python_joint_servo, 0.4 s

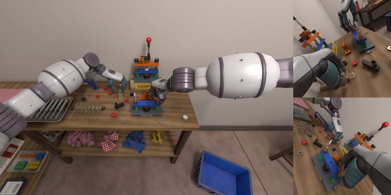R joints 119 46 -111 118 -137 48 -117, 694 -64 112, 8 0 -100, 86 50 7, 34, tips 21 30 154, 34 84 154, 9 86 155. L joints 87 38 -61 70 99 -67 -61, 838 183 50, 2 -6 -100, -17 98 -6, 19, tips 22 -37 153, 34 -76 155, 9 -77 154. Torso joints 444. Base. Head 0 46. Camera 215 0 620, 69 0 -72, 0 -100 0
right.servo_j([2.081, 0.795, -1.942, 2.051, -2.386, 0.836, -2.045])
right.gripper.move(0.034)
right.move_thumb(0.021, 0.030, 0.154)
right.move_index(0.034, 0.084, 0.154)
right.move_middle(0.009, 0.086, 0.155)
left.servo_j([1.511, 0.655, -1.069, 1.214, 1.736, -1.174, -1.071])
left.gripper.move(0.019)
left.move_thumb(0.022, -0.037, 0.153)
left.move_index(0.034, -0.076, 0.155)
left.move_middle(0.009, -0.077, 0.154)
torso.move(0.444)
base.move(0.000, 0.000, 0.000)
head.move(-0.004, 0.803)

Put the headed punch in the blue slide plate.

right.servo_j([2.194, 0.877, -1.966, 2.060, -2.218, 0.799, -2.181])
right.gripper.move(0.052)
right.move_thumb(0.021, 0.022, 0.154)
right.move_index(0.034, 0.093, 0.154)
right.move_middle(0.009, 0.094, 0.155)
left.servo_j([1.515, 0.655, -1.069, 1.215, 1.735, -1.176, -1.068])
left.gripper.move(0.005)
left.move_thumb(0.021, -0.043, 0.153)
left.move_index(0.034, -0.068, 0.155)
left.move_middle(0.009, -0.069, 0.154)
torso.move(0.442)
